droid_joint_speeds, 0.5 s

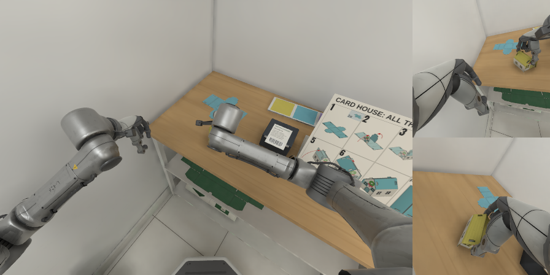R joints 37 24 -55 102 10 -84 73, 641 -51 859, 1 8 -100, 100 -10 0, 54, tips 11 2 134, 16 98 135, 7 47 80, -11 44 71. L joints 16 41 -28 137 27 -86 58, 522 192 954, -1 -26 -97, -100 4 0, 17, tips 16 -27 123, 17 -75 124, 7 -47 80, -11 -44 72. Torso joints 775. Base. Head -1 51. Camera 131 0 1467, 62 -1 -78, -2 -100 0

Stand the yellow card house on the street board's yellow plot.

[0.00, 0.00, 0.00, 0.00, 0.00, 0.00, 0.00, 0.65, -0.002, 0.009, 0.000, 0.001, -0.013, -0.002, 0.000, 0.001, -0.006, 0.000, 0.000, -0.005, 0.00, 0.00, 0.00, 0.00, 0.00, 0.00, 0.00, 0.83, 0.000, 0.000, 0.000, 0.000, 0.000, 0.000, 0.000, 0.000, 0.000, 0.000, 0.000, 0.000, 0.000, 0.000, 0.000, 0.000, 0.00, 0.00]
